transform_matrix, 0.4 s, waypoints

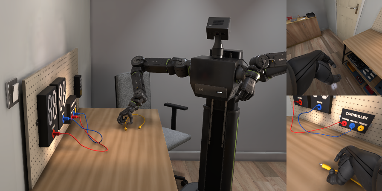R 423 -390 23, 37 30 -88, 63 -78 0, 14, tips 14 21 90, 14 58 91, 5 36 63, -8 34 55, -18 33 50. L 419 233 281, 1 -55 -84, -87 -41 26, 13, tips 12 -21 104, 13 -57 105, 6 -36 62, -8 -34 55, -18 -32 50. Base. Camera 1900 645 654, -82 -51 -24, -53 85 3
right matrix: 0.686 0.628 0.368 0.423 0.554 -0.778 0.296 -0.390 0.472 0.001 -0.882 0.023; gripper: 0.014; thumb: 0.014 0.021 0.090; index: 0.014 0.058 0.091; middle: 0.005 0.036 0.063; ring: -0.008 0.034 0.055; little: -0.018 0.033 0.050
left matrix: 0.487 -0.873 0.008 0.419 -0.728 -0.411 -0.549 0.233 0.483 0.261 -0.836 0.281; gripper: 0.013; thumb: 0.012 -0.021 0.104; index: 0.013 -0.057 0.105; middle: 0.006 -0.036 0.062; ring: -0.008 -0.034 0.055; little: -0.018 -0.032 0.050
base: 0.000 0.000 0.000

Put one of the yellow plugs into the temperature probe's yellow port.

right matrix: 0.689 0.623 0.369 0.436 0.549 -0.782 0.295 -0.377 0.473 0.000 -0.881 -0.001; index: 0.014 0.057 0.091; ring: -0.008 0.034 0.056
left matrix: 0.487 -0.874 0.009 0.419 -0.729 -0.411 -0.548 0.233 0.482 0.260 -0.836 0.281; thumb: 0.012 -0.022 0.105; index: 0.012 -0.057 0.105; ring: -0.008 -0.035 0.055; little: -0.018 -0.032 0.049
